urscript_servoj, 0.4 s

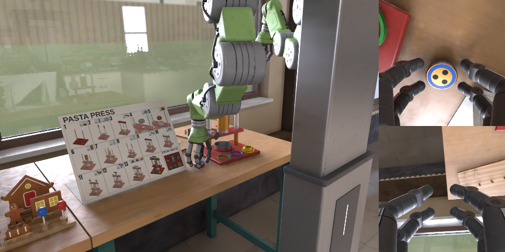R joints 38 23 67 38 123 154 -3, 535 -513 384, 24 -3 -97, 9 100 0, 22, tips 18 -19 146, 18 19 147, -18 19 147, -18 -19 147. L joints -28 -27 66 45 31 -101 -11, 398 28 20, 0 0 -100, -33 94 0, 48, tips 19 32 146, 18 -32 147, -18 -32 147, -18 32 146. Torso joints 831. Base. Camera -466 766 509, 75 -60 -28, -63 -78 -2
servoj([0.6644, 0.3928, 1.1610, 0.6651, 2.1513, 2.6800, -0.0607]) # right
rq_move(210) # right
set_thumb([0.018, -0.019, 0.146]) # right
set_index([0.018, 0.019, 0.147]) # right
set_middle([-0.018, 0.019, 0.147]) # right
set_ring([-0.018, -0.019, 0.147]) # right
servoj([-0.4931, -0.4748, 1.1588, 0.7847, 0.5436, -1.7657, -0.1958]) # left
rq_move(158) # left
set_thumb([0.019, 0.032, 0.146]) # left
set_index([0.018, -0.032, 0.147]) # left
set_middle([-0.018, -0.032, 0.147]) # left
set_ring([-0.018, 0.032, 0.146]) # left
set_torso([0.831])
set_base([0.000, 0.000, 0.0000])

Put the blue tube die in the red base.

servoj([0.6642, 0.3942, 1.1592, 0.6649, 2.1518, 2.6793, -0.0599]) # right
rq_move(209) # right
set_ring([-0.018, -0.020, 0.146]) # right
servoj([-0.4931, -0.4747, 1.1576, 0.7850, 0.5428, -1.7633, -0.1966]) # left
rq_move(182) # left
set_thumb([0.019, 0.024, 0.146]) # left
set_index([0.018, -0.023, 0.147]) # left
set_middle([-0.018, -0.024, 0.147]) # left
set_ring([-0.018, 0.024, 0.146]) # left
set_base([0.000, 0.000, -0.0001])
